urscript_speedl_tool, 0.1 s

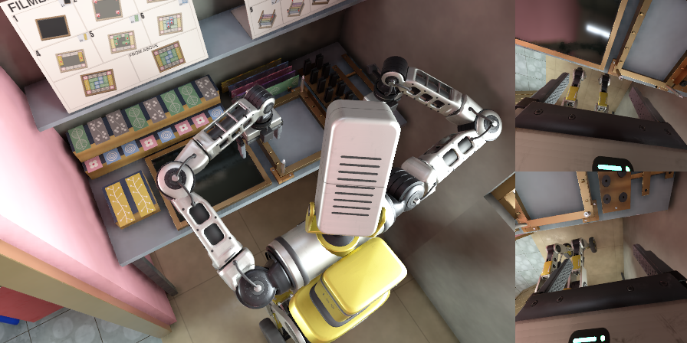R 344 992 696, 0 100 0, 84 0 54, 110. L -5 995 607, 0 100 0, 84 0 54, 110. Base. Camera 2049, -1 89 46, 100 1 0

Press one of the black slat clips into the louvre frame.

speedl(in_tool([0.000, 0.000, 0.000, 0.00, 0.00, 0.00]), a=5) # right
rq_move(0) # right
speedl(in_tool([0.000, 0.000, 0.000, 0.00, 0.00, 0.00]), a=5) # left
rq_move(0) # left
set_base([0.203, -0.002, -0.20])
